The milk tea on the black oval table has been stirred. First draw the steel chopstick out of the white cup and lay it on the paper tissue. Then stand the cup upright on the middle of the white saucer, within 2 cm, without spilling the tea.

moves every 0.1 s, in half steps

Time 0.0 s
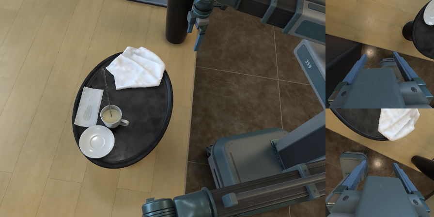C563 R547700426500600500478500598080e571637417 L507700260499600500478500598080e533637265

R502496499500500500460 L502496499500500500460
R495496497499502503500 L501496508501502502460
R485496492496504506500 L498496521502504506460
R466496486493510511500 L493496544504508511500
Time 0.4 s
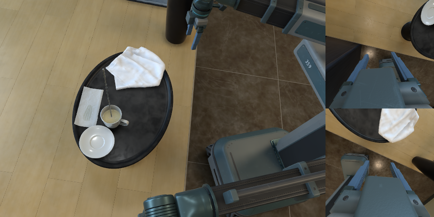C563 R545700425497600498481501598056e570637418 L507700263496600501480498598060e534637267

R446494477488516514500 L490494568507512517469
R432492471483520518500 L488492586509516522500
R425488469481522519500 L486488593508518525500
R424484468481522519500 L484486593506518525500
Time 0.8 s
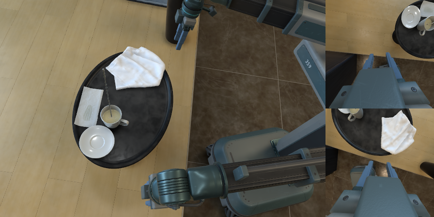C563 R529698419483598487495512599040e564637418 L503698282481598508493490599036e540637278

R423482468479522519500 L484484593506518525500
R425478469479522519500 L485482591506518525500
R425476469478522517500 L485480591506518525500
R424474468476520518500 L485476591504516526500
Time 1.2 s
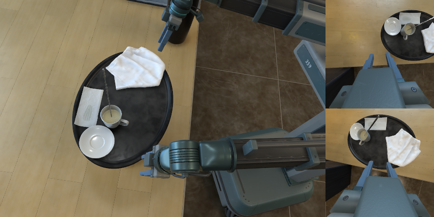C563 R512694412467591476509528596040e557637419 L500695302465592515509487599036e547637292

R425470469476520516500 L486474593504516526500
R428468471476520516500 L487472590504516526500
R425464469473520515500 L485468591502514527500
R424462468473518515500 L486468588502514527500
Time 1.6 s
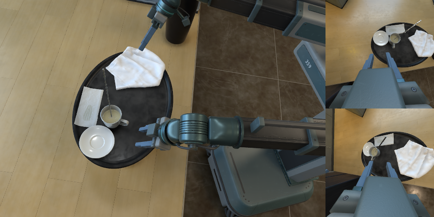C563 R495688406453581465518547586040e549637419 L496689323449583522522488597036e553637306

R424458468473518515500 L487464590502516527500
R426456467471516514500 L486464588500514527500
R428454471471516514500 L488462586500512527500
R428454473473516513500 L488460586500512527500
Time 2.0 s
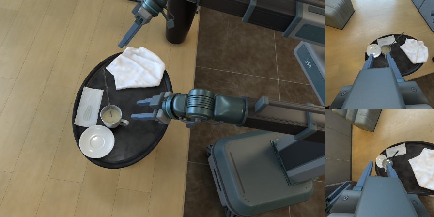C563 R478680400441568456523566571040e540637419 L493682342436572528534494594036e558637319

R432454471472514511500 L488460581500512525500
R444458476476510510500 L492466566498510521500
R463470483483506507500 L495476544499506515500
R482480489491504505500 L499484523501504508500
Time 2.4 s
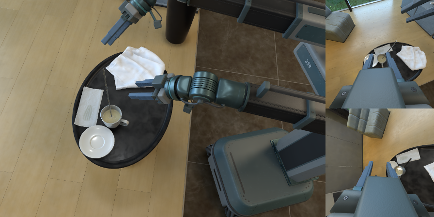C563 R467673395434557451523577559040e532637419 L491677355429563531540500592036e560637329

hold
hold
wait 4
L503496497
hold
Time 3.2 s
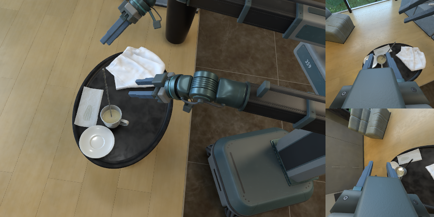C563 R467673395433556451523578558040e532637418 L491676355429563532540500591036e561637330

hold
hold
R501500497 L504500499
R501508497e497512499 L504508499e500512500
R502520499e498524501 L502518499e500524500
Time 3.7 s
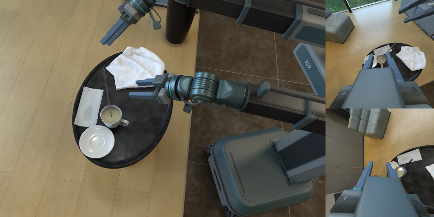C563 R467674395433556451523578558040e532638418 L491677355429562532540500592036e561638330

R502530499e500534500 L502530499e500534500
R502538499e498540501 L502538499e498540501
R504546499e497542499 L501546497e496542501
R504552499e495544497 L501552497e494544502
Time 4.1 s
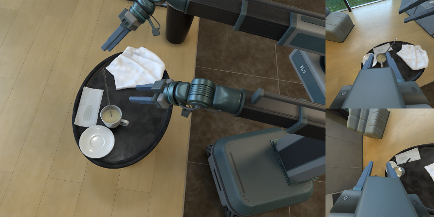C563 R467682395434557451523578559040e532646418 L491686355429563531540500591036e561646330

R501550497e495544497 L504550499e497544503
R502548499e496544499 L504548499e499544503
R504546499e498544501 L502546499e498544501
R502546499e497542499 L502546499e496542501
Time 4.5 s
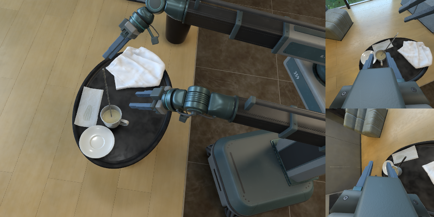C563 R467693395434558452524577559040e532656418 L491697355430564531540500591036e560656330

R502546499e497542499 L502546499e498542501
R502546499e498544501 L502546499e498544501
R504546499e500544500 L501544497e500544500
R502544499e500542500 L501544497e500542500
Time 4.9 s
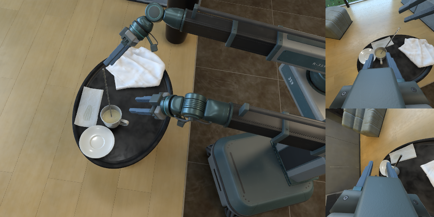C563 R467703395434558452524577559040e532666418 L491707355430564531540500592036e560666330

R502546499e497544499 L504546499e498544501
R502544499e498542501 L502544499e501542502
R501544497e499544498 L502544499e498544501
R502546499e497544499 L502548499e498544501
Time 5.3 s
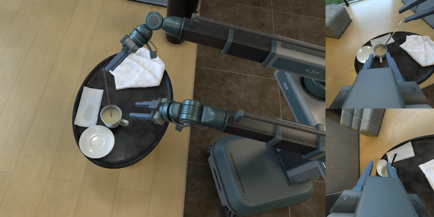C563 R467713395434558452524577559040e532676418 L491717355429564531540500592036e560676330

R502546499e497544499 L502546499e498544501
R504546499e498544501 L502546499e500544500
R504544499e500544500 L503544497e500544500
R502538499e501544502 L501538497e504544499
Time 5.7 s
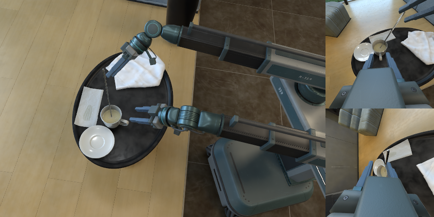C563 R467723395434558452524577559040e532686418 L491727355429564531540500592036e560686330

R502528499e501540502 L502528499e504540499
R502518499e501524502 L502518499e502524499
hold
hold
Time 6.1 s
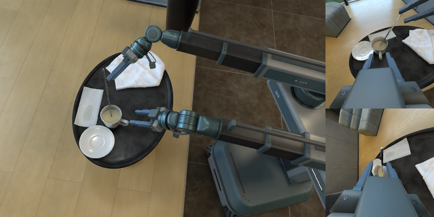C563 R467728395433556451523578558040e532692418 L491732355428562532540500592036e561692330

hold
hold
R498504494503500497500
R494512489506500494490
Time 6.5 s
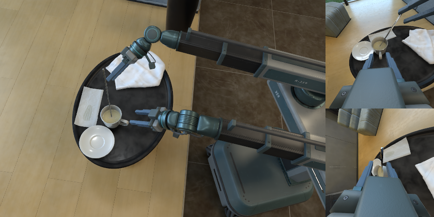C563 R466729394434558452524577560040e532692418 L491731355429562532540500592036e561692330

R491518486510500491500
R489522485511500490500
R491520484511500490500
R493516485510500491500
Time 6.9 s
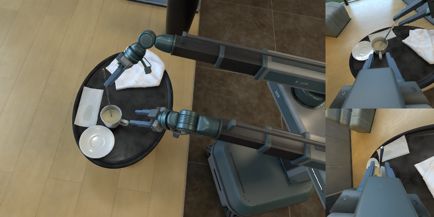C563 R464734391439566457530570565030e526692413 L491732355429562532540500592036e561692330

R495510491506500494500
R496506495505500496500
hold
hold
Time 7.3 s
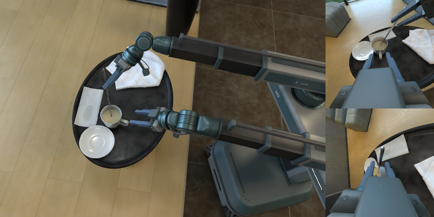C563 R463736391441569459531567567030e524692411 L491732355429562532540500592036e561692330

hold
R501496497500500500470
hold
hold
hold
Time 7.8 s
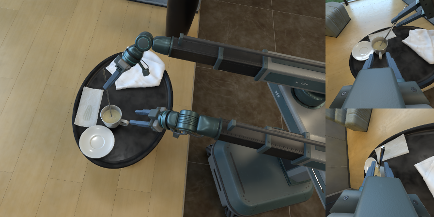C563 R463736390441569459532567567017e524692410 L491732355429562532540500592036e561692330

hold
hold
hold
hold
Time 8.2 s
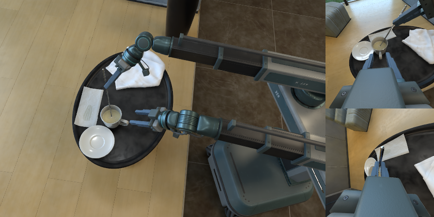C563 R463736390441569459532567567006e524692410 L491732355429562532540500592036e561692330

hold
hold
hold
hold
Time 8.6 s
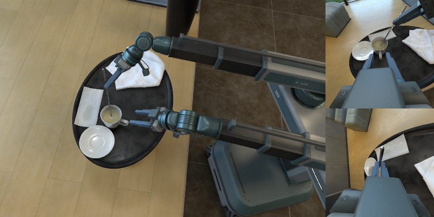C563 R463736390441569458532567567006e524692410 L491732355429562532540500592036e561692330

R504494499
hold
hold
R502496499
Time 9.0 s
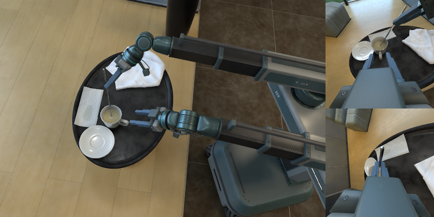C563 R463736390441569458531567567006e524692410 L491732355429562532540500592036e561692330

hold
hold
R501492504496500499500
R500488513489500497500
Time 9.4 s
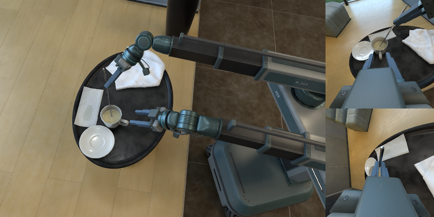C563 R463735391441568457532569565006e524692411 L491732355429562532540500592036e561692330

R500484525481504493500
R501482535474508491500
R503480541473510488500
R505482541472514486500
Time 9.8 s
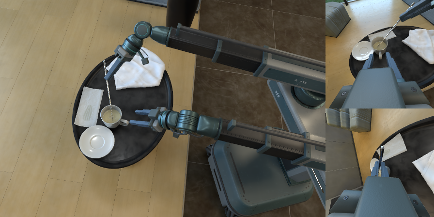C563 R463732399443564448541577549006e522692422 L491732355429562532540500591036e561692330

R508488537474516483500
R509492535477518480500
R505496523478518478500
R500500515480518477500
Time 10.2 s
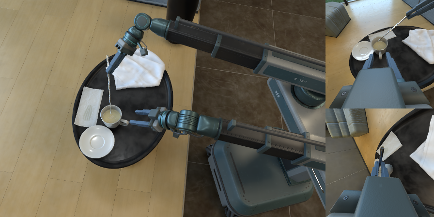C563 R464732406446563444559576528006e522692431 L491732355429562532540500592036e561692330

R494502508482518476500
R490504503483518474500
R487508498485518473500
R482508495487516473500
